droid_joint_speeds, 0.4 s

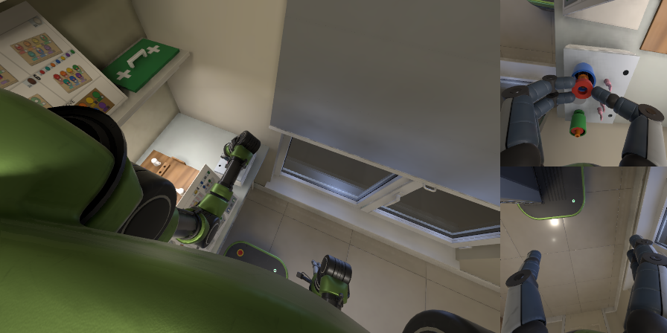R joints -1 -38 112 0 -108 1, 152 -219 70, 11 0 -99, 99 0 11, 126, tips 0 -75 146, 12 74 147, -12 74 147. L joints -1 1 96 -40 -98 -93, 469 285 158, 0 0 -100, -4 100 0, 20, tips 0 19 129, 12 -19 131, -12 -18 130. Torso joints 784. Base. Head 25 62. Camera 90 27 991, 43 20 -88, 42 -91 0

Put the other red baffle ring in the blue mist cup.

[0.00, 0.00, 0.00, 0.00, 0.00, 0.00, 0.00, 0.000, 0.000, 0.000, 0.000, 0.000, 0.000, 0.000, 0.000, 0.000, -0.01, -0.01, -0.04, -0.02, 0.03, 0.04, 0.96, 0.000, -0.001, -0.002, 0.000, 0.000, -0.003, 0.000, -0.001, 0.004, 0.000, 0.000, 0.000, 0.000, 0.00, 0.00]
